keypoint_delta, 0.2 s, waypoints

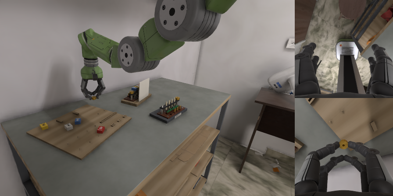R -249 283 709, -6 99 11, -87 0 -48, 15, tips 18 -16 146, 18 15 146, -18 6 142, -18 -6 142. L -256 167 66, 0 100 0, 16 0 99, 126, tips 18 74 147, 18 -74 147, -18 -74 147, -18 74 147. Base. Camera 357, 2 37 93, 100 -6 0

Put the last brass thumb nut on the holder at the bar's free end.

R541482494476500490511500492t500512495i500482493m500491496r500509496 L501499500500501500500501500 B500500500
